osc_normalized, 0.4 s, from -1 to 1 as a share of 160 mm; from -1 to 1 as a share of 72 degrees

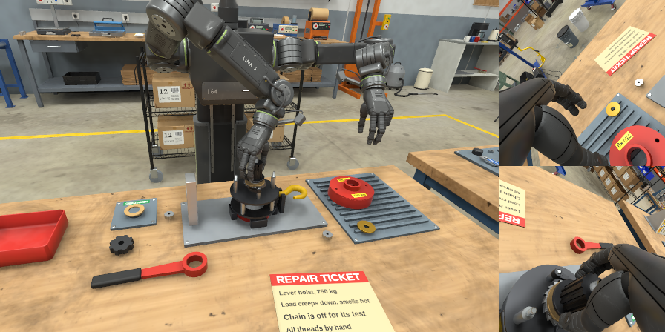R 463 -2 140, 0 1 -100, 65 -76 -1, 45, tips 13 11 105, 20 68 105, 5 68 105, -9 34 57, -18 33 50. L 462 299 223, 0 0 -100, -99 17 0, 60, tips 12 -3 105, 20 -76 105, 5 -76 106, -8 -34 55, -18 -33 50. Base. Camera 1068 -187 508, -84 24 -49, 25 97 4

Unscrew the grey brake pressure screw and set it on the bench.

[0.004, 0.002, 0.001, -0.001, -0.002, -0.155, -0.12, 0.000, 0.000, 0.000, 0.000, 0.000, 0.000, 0.000, 0.000, 0.000, 0.000, 0.000, 0.000, 0.000, 0.000, 0.000, 0.000, 0.000, 0.000, 0.000, 0.000, 0.000, -0.50, 0.000, 0.000, 0.000, 0.000, 0.000, 0.000, 0.000, 0.000, 0.000, 0.000, 0.000, 0.000, 0.000, 0.000, 0.000, 0.000, 0.000, 0.000]
